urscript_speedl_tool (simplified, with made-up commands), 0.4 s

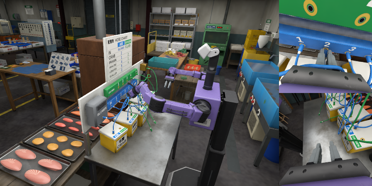R 307 700 1645, -35 64 -68, -89 -1 45, 28. L -117 655 1299, -76 58 30, 37 0 93, 12. Base. Camera 929, 1 43 90, 100 -3 0

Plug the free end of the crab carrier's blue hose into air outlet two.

right: speedl(in_tool([0.000, 0.000, 0.000, 0.00, 0.00, 0.00]), a=5)
right: rq_move(178)
left: speedl(in_tool([0.016, 0.000, 0.023, 0.01, -0.22, 0.02]), a=5)
left: rq_move(254)
set_base([-0.001, 0.000, 0.001])
